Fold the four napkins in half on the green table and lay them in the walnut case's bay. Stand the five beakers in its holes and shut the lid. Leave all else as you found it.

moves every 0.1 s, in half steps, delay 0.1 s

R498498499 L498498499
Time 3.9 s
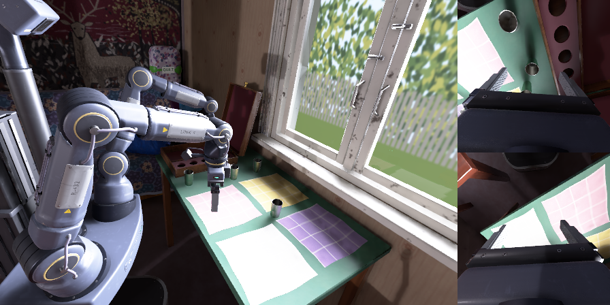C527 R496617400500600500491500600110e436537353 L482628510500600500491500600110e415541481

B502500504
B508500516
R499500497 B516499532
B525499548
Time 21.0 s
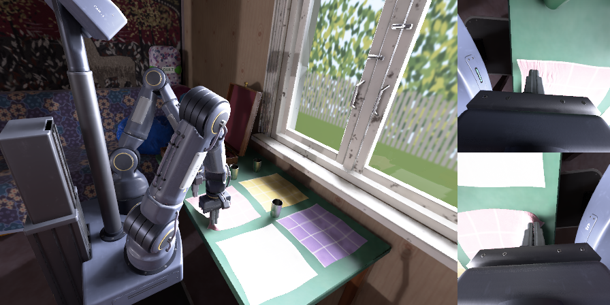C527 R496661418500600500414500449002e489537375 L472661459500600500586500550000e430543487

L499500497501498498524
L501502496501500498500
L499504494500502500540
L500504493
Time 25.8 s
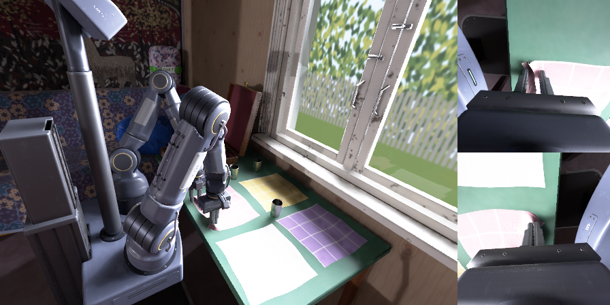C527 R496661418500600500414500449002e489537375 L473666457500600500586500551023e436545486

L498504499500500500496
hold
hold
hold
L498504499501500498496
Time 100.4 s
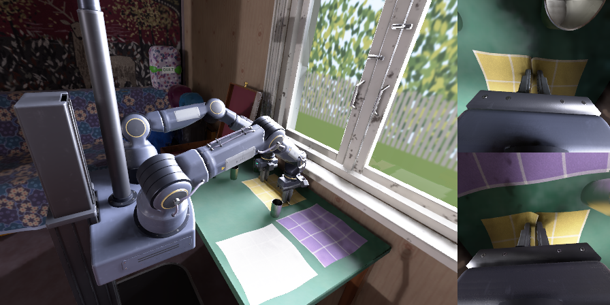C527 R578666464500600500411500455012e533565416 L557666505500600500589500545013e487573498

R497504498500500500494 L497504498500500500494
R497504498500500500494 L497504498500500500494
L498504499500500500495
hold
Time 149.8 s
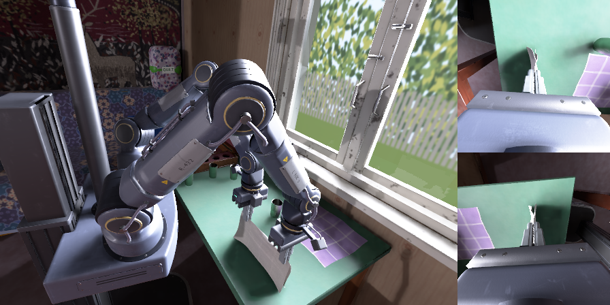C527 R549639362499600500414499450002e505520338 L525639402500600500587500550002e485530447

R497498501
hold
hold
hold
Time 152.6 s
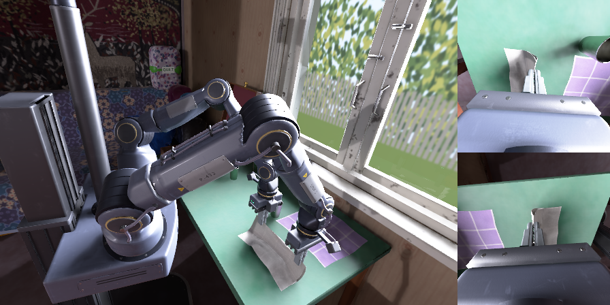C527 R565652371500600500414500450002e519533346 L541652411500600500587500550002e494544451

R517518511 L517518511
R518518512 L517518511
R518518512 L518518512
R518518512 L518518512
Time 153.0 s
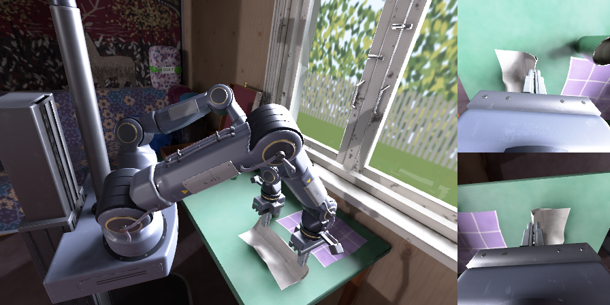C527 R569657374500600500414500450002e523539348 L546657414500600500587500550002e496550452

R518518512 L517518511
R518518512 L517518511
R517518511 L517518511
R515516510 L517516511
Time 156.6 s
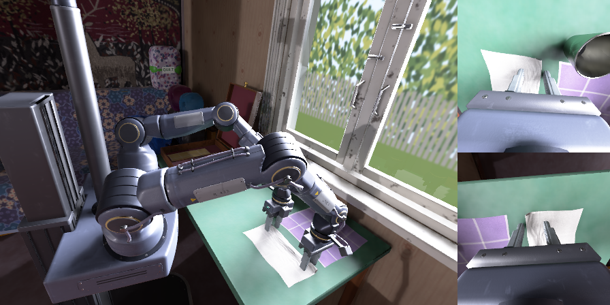C527 R577665378491599494414489450041e529554355 L554665419491599494586511550041e501565454

R497502498
R494502498500500500492 L494504498500500500492
R492502497 L492504497
R491502496499500502489 L491504496499500502493
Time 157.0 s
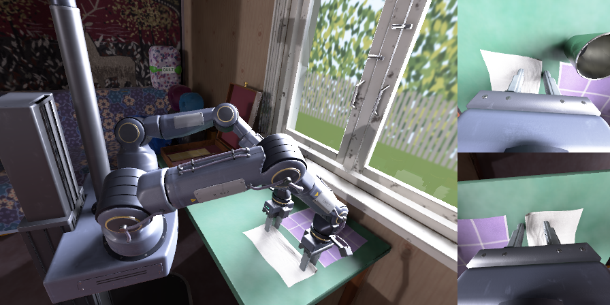C527 R577666378490599494414488450041e530555355 L554666419490599494586511550037e501565454

hold
R492502497499500502496 L489502495499500502495
R491502496
R491502496500500500496 L489502495499500502497
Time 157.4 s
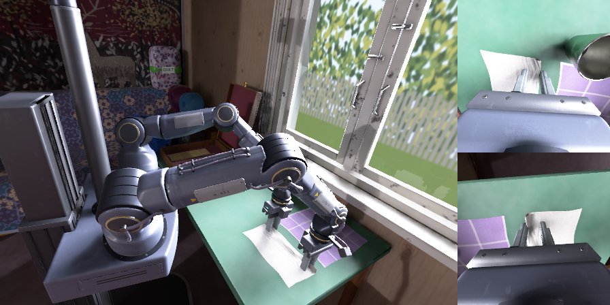C527 R576666378490599494414488450027e530555355 L553666418490599494586511550026e501565454

R491502496 L491502496
R491502496499500502496 L491502496499500502496
R491502496499500502500 L491502496500500500500
R491502496500500500496 L491502496501500498496
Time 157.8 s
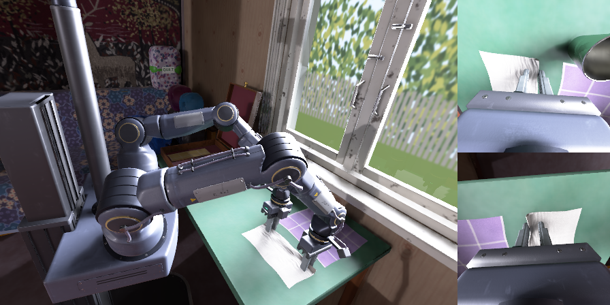C527 R575666377490599494414489450020e529554354 L552666418490599494586512550020e501565454

R489502495501500498500 L489502495501500498500
R491502496502500497496 L489502495501500498496
R491502496502500497500 L491502496502500497500
R492500497502500494494e496492502 L492502497503500495494
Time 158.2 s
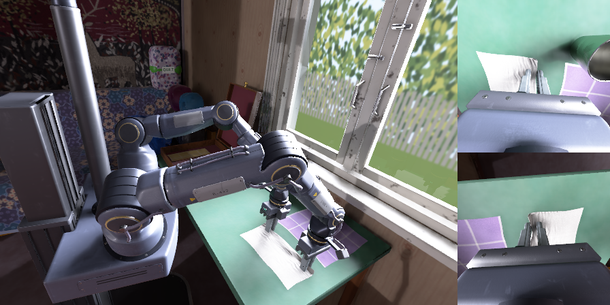C527 R574666377492600495414491450012e529553353 L551666417492600495586510550013e500563454

R492500497501502496494e496492502 L492502497503500495494
R494500498502500497500e498496499 L496502499502500494495
hold
L496502499500500500500
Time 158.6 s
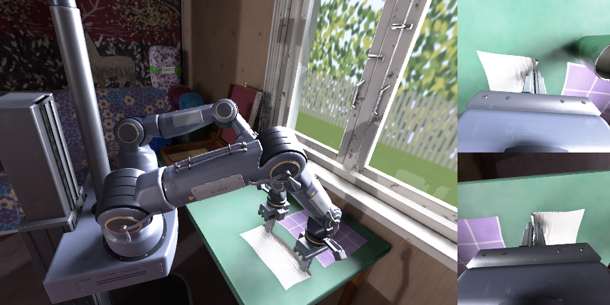C527 R573666376495600497414495449004e528550353 L550666416496600497586505550002e500561453

L497502501
hold
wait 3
R496498499 L497500501
R496496499501500498500 L496496499501500498500
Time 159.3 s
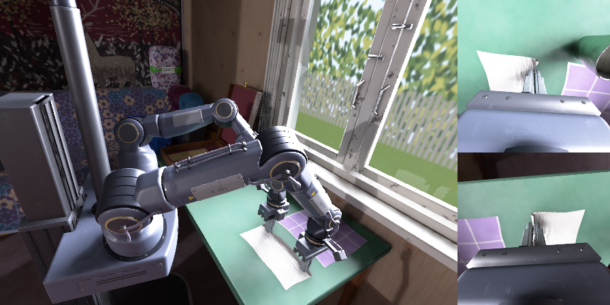C527 R573666376495600497414495449004e528550353 L550666416495600497586505550002e500561452

R496490499502500497495 L494490498
R494484498 L494484498501500496500
R494478498501500496500 L491480499501500496500
R492476497501500496500 L491476499502500497500
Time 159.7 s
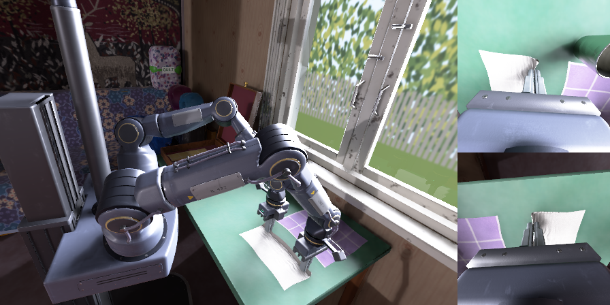C527 R573665375496600498414496449002e527548352 L549665416497600498586504550002e499559452

R492474497502500497500 L492474497502500497500
R492472497502500497500 L492474497502500497500
R492472497 L491472496502500497500
R492472497 L491472496
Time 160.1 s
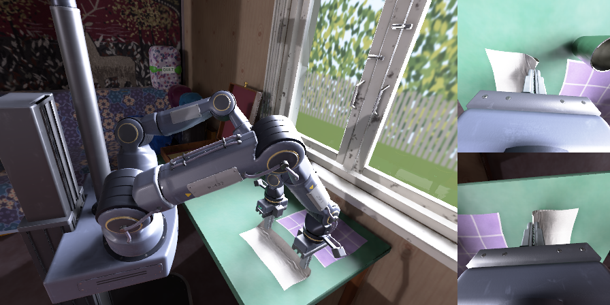C527 R571659375499600500414499449002e524542350 L548660415499600500586501550002e497552452

R492472497 L491470496
R491470499 L488470497500498500500
R491468499501498498500 L489468495
R491466499 L487466494500498500500
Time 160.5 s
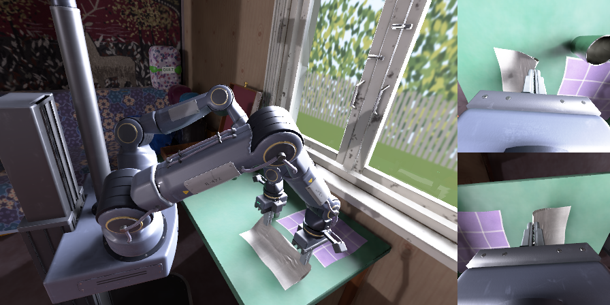C527 R570654374500600500414499449002e522538348 L546654414500600500586500551002e495547452

R492462497500496500500 L487464494500496500500
R491462499 L485464494500496500500
R492462497500496500500 L486464495500496500500
R494464498500494500500 L486464495500496500500
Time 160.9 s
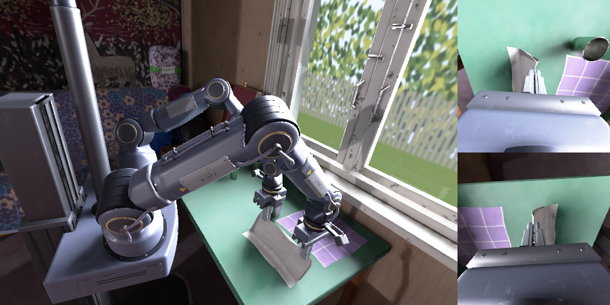C527 R569647373500600500415500448002e519534347 L544647413500600500585500553002e493543452

R496466499500494500500 L489464495500494500500
R497468501500494500500 L489468495500494500500
R499468502500492500500 L489470495500492500500
R501470503500492500500 L489470495500492500500
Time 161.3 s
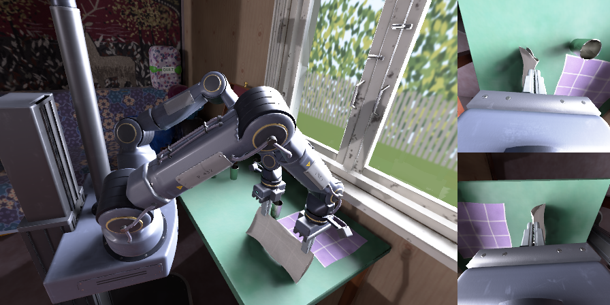C527 R568640373500600500417500444002e516530345 L542640412500600500583500556002e490538452

R503468507500488500500 L489468495500488500500
R504470508500486500500 L485470494500486500500
R506468509500482500500 L484470491500482500500
R508468510500480500500 L482470490500480500500
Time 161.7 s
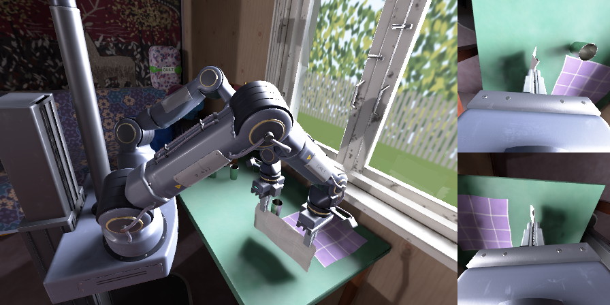C527 R569634374500600500422500438002e514528344 L540634410500600500578500562002e488534451

R509468511498478499500 L483468489500478500500
R509470511498478499500 L483470486500478500500
R508470513500478500500 L483470486500478500500e488484497
R509470516500476500500 L483472486500476500500e488486497
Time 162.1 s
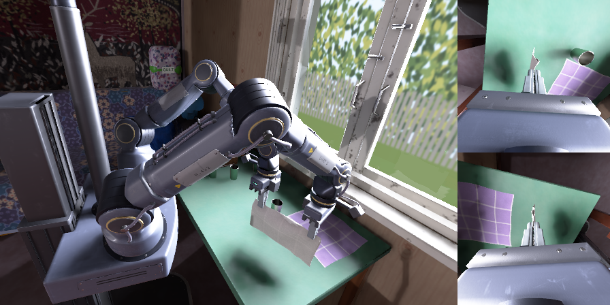C527 R571628376500600499432499427002e514527344 L537628408500600500568500573002e484529450

R507472515500476500500 L485472487500476500500
R508474517501476498500 L486472485500476500500
R506476516501478498500 L486476485500478500500
R506478516500480500500 L487478484500480500500
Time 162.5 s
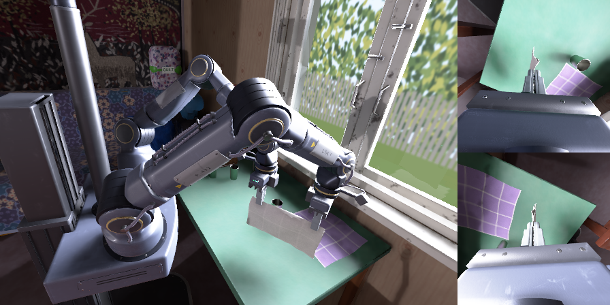C527 R573623379500600500446500416002e513527344 L534623405500600500554500584002e481526448

R503480514500482500500 L489480488500480500500
R504482512500482500500 L491482489500482500500
R502482511500484500500 L492484490500484500500
R500486510500488500500 L493486493500488500500
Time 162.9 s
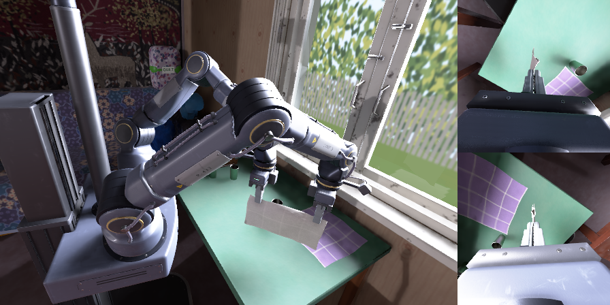C527 R575619382500600500458500409002e514527345 L532619402500600500542500591002e479523446

R500490507500492500500 L495490494498492499500
R498494506500494500500 L495494497498496499500
L496496499500498500500
L497498501
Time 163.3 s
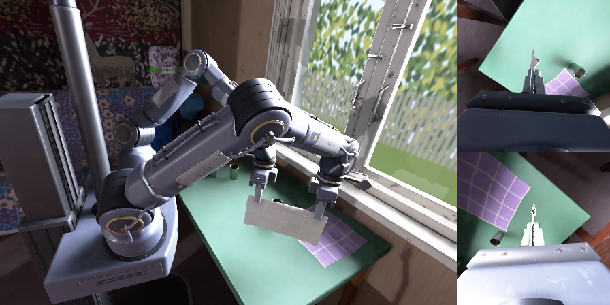C527 R575617383500600500464500407002e514527345 L532617400500600500536500593002e478522445

hold
hold
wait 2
B500502502
B499508512
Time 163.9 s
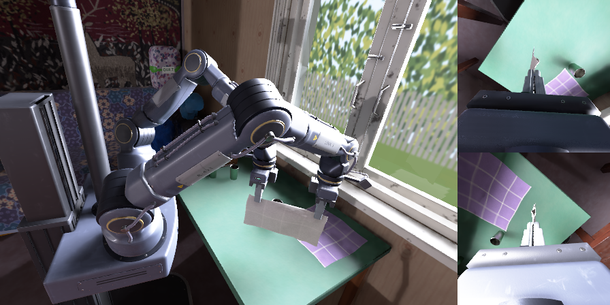C527 R575617383500600500464500407002e514527345 L532617400500600500536500593002e478522445

B497518528
B494529545
B492537557
B491543566
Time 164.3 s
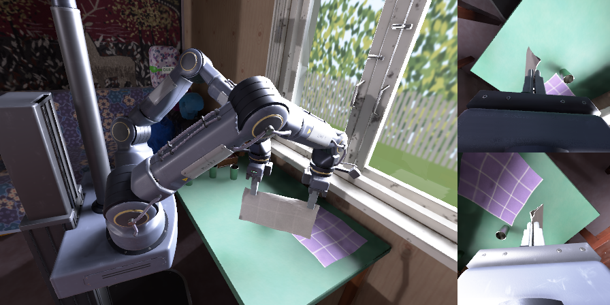C527 R573617400500600500471500404002e514527358 L528617413499600500529500596002e471522455

B490547572
B490547573
B491544570
B492540563
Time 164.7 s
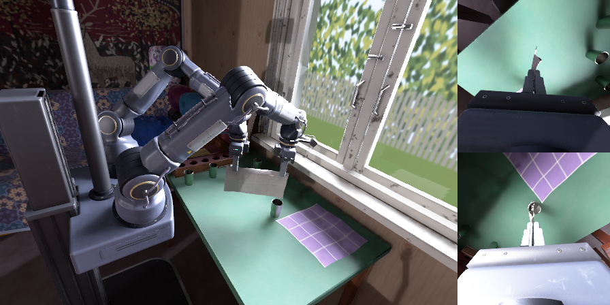C527 R558617447500600500491500400002e509527393 L511617451500600500510500600002e448522480

B493533552
B495523537
B498513521
B500506510
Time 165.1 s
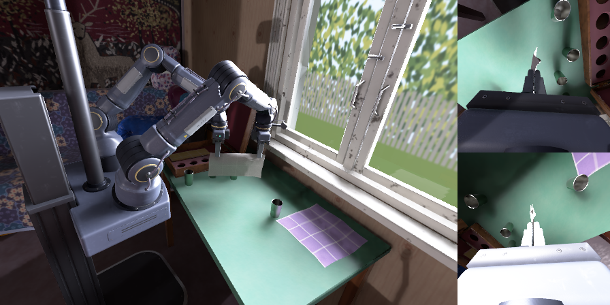C527 R540617480500600500506500400002e500527419 L494617477500600499494501600002e427522495

B502509515
B503517531
R494496505 B504527548
B505534561
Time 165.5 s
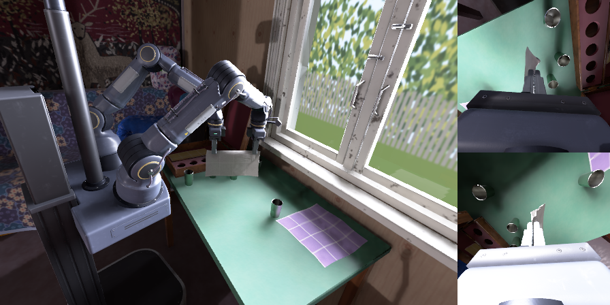C527 R536617489499600500511501401002e498527428 L489617484499600500489500599002e421522500

B506539569
B506540572
B505541572
B504539569
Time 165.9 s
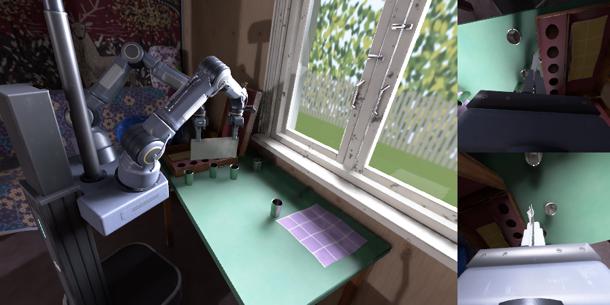C527 R511617529500600500530500405002e486527460 L466617515500600499470500595002e396522516

B504534562
B504528551
B504520536
B502511520
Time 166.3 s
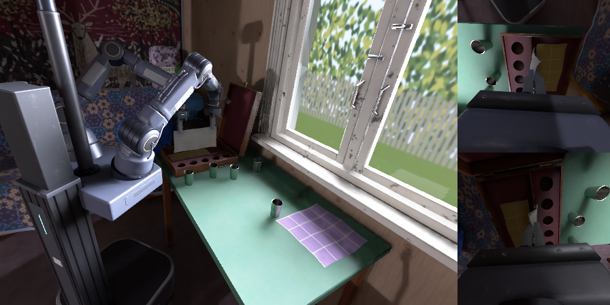C527 R481617559500600500546500411002e470527487 L440617537500600499454501589002e371522526

hold
hold
hold
hold
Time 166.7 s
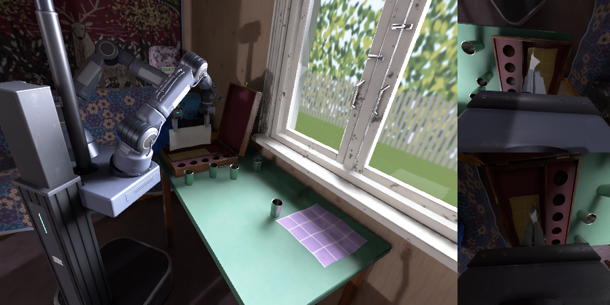C527 R476617564500600500549500413002e466527492 L435617540500600500451500587002e366522528

hold
hold
hold
hold
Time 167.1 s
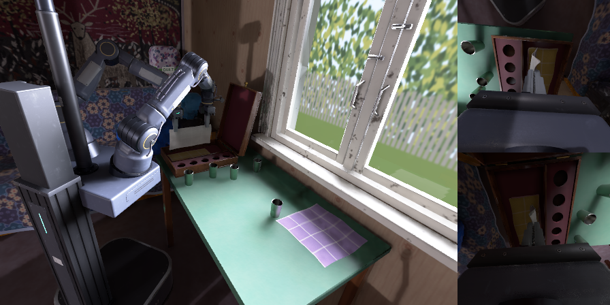C527 R476617564500600500550500413002e466527492 L435617541500600500451500587002e366522528

hold
hold
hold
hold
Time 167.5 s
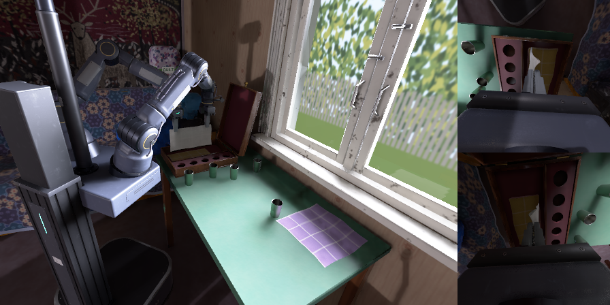C527 R476617564500600500549500413002e466527492 L435617541500600500451500587002e366522528

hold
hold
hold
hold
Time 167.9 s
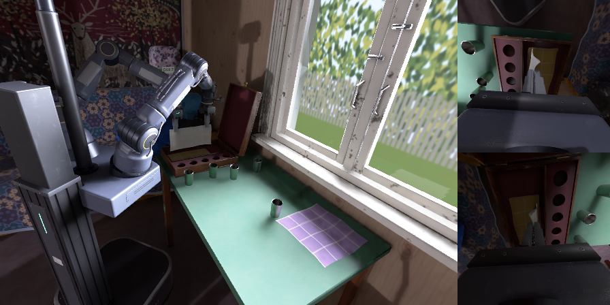C527 R476617564500600500549500413002e466527492 L435617541500600500451500587002e366522528

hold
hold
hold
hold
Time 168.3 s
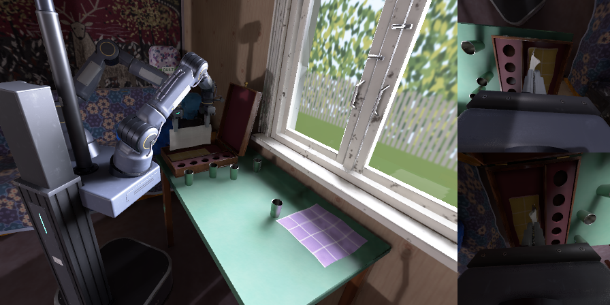C527 R476617564500600500549500413002e466527492 L435617541500600500451500587002e366522528

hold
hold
R499500497 L499502497
R501504496 L501504496
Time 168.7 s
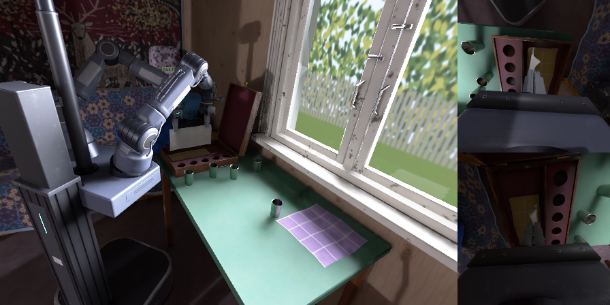C527 R476617564500600500549500413002e466527492 L435617541500600500451500587002e366522528

R505510493 L503508495
R506512492 L505512493
R507516490 L507518493
R507518490 L508520491
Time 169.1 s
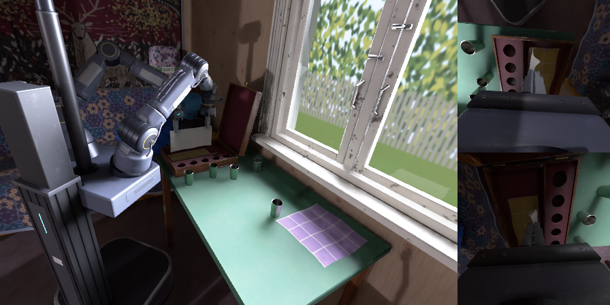C527 R477619563500600500549500413002e467528492 L436619540500600500451500587002e368523528

R508522491 L508520491
R507522493 L506522492
R505520493 L505522493
R502520497 L503520495
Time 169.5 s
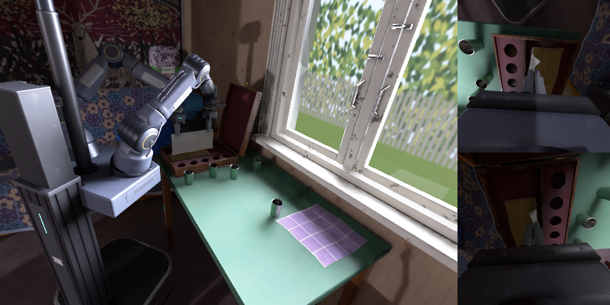C527 R479623562500600500549500413002e468529492 L438623538500600500451500587002e371525528

R501518498 L501518498
R500518500 L500518500
R500518500 L500520500
R500520500 L500520500
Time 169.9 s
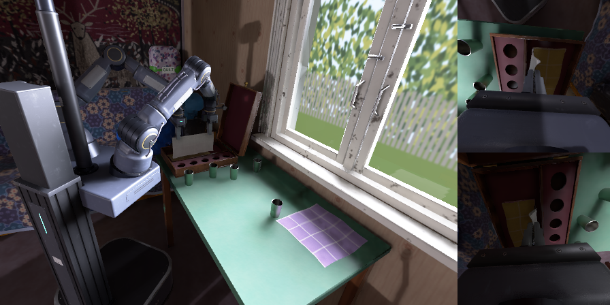C527 R480627561500600500549500413002e469531493 L439628538500600500451500587002e373527528

R500520500 L500520500
R500518500 L498518499
R498516499 L498516499
R498516499 L497516501
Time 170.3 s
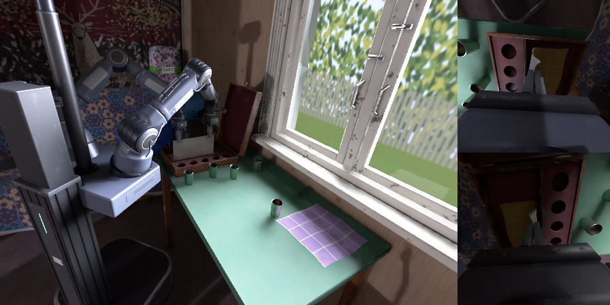C527 R480632562500600500550500413002e470533495 L440632538500600500451500587002e375530529

R496514502 L496516502
R495512504 L495514504
R493510507 L493512507
R490510510 L490510510
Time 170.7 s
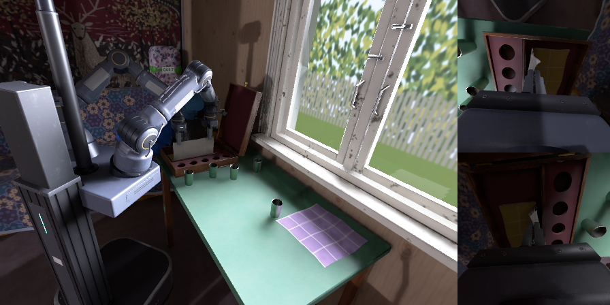C527 R480635562500600500549500413002e470535496 L439635539500600500451500587002e376531530

R488512514 L488512514
R490512515 L490512515
R490514515 L490514515
R489516512 L491516513
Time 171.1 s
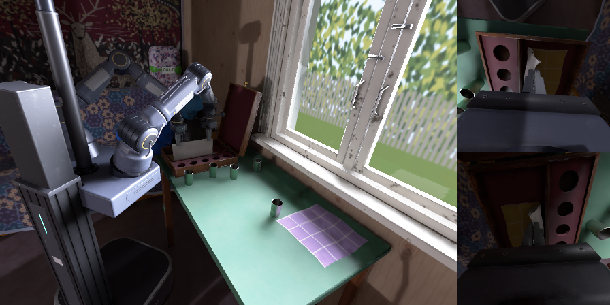C527 R478638565500600500549500413002e470537499 L438638542500600500451500587002e376532531

R488518514 L488518514
R489518517 L487520515
R489520517 L486520517
R489520517 L488520518
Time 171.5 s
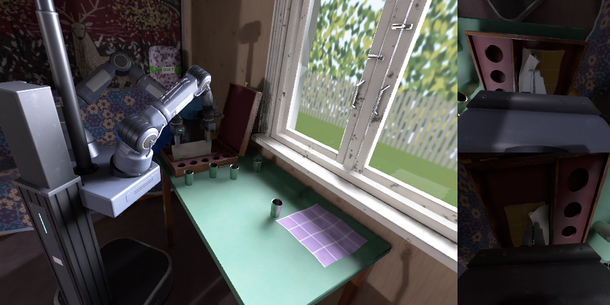C527 R476642568500600500549500413002e469541502 L436642545500600500451500587002e375534533

R486520517 L488520518
R488520518 L488522518
R488520518 L488520518
R488520518 L489520517
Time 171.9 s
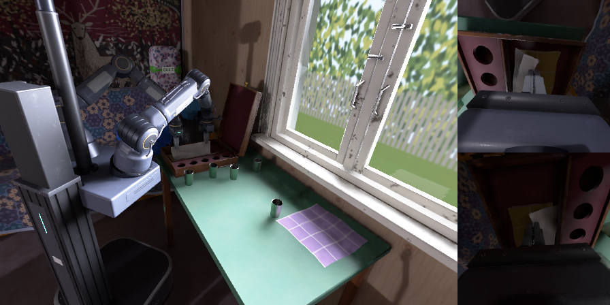C527 R474647572500600500549500413002e468545506 L434647549500600500451500587002e375537536

R486520517 L488520518
R488520518 L486520517
R488520518 L485520519
R486520520 L485522521
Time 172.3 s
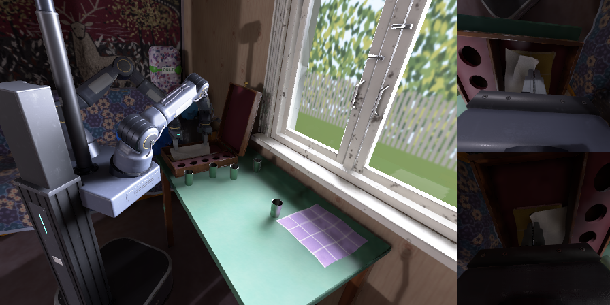C527 R472651576500600500549500413002e466550510 L431651553500600500451500587002e375540539

R485522521 L484524523
R484522523 L485522521
R485520521 L486520520
R486518520 L488518518
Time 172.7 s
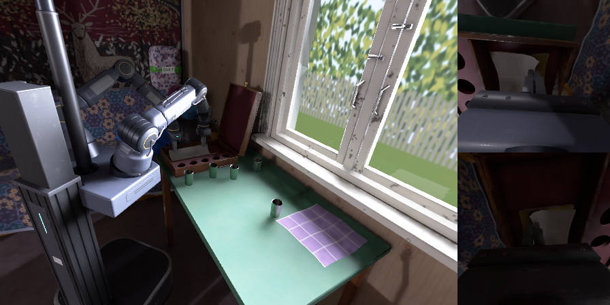C527 R469656580500600500549500413002e464556514 L429656557500600500451500587002e374543541

R489516517 L489516517
R489514512 L490514515
R493510507 L492510509
R495506504 L495506504
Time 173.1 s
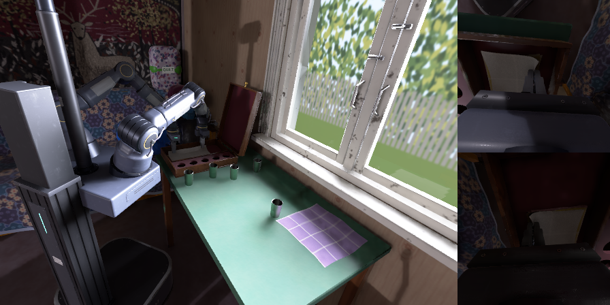C527 R467660584500600500549500413002e462561517 L426660561500600500451500587002e373546544

R496500502
L497500501
R498498499
hold
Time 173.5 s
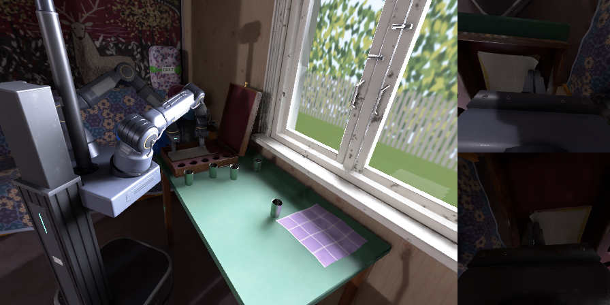C527 R466661585500600500549500413002e461562518 L426661562500600500451500587002e373547544

R499498497500500500516 L498498499500500500516
hold
R498498499
hold
hold
